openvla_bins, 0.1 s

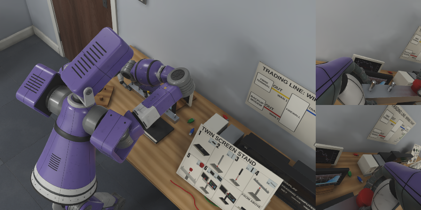R -25 -33 1725, -3 64 77, 99 11 -5, 32, tips 15 23 124, 24 71 125, 6 69 125, -10 42 57. L -130 -97 1815, 57 82 9, -69 54 -48, 28, tips 15 -25 124, 21 -68 125, 4 -68 125, -12 -63 121. Base. Camera 2320, 3 -64 -77

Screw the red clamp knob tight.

128 128 128 128 128 128 46 128 130 127 128 127 128 128 128 128 128 128 128 128 128 128 128 128 128 36 128 130 128 128 128 128 128 127 129 128 128 128 128 128 128
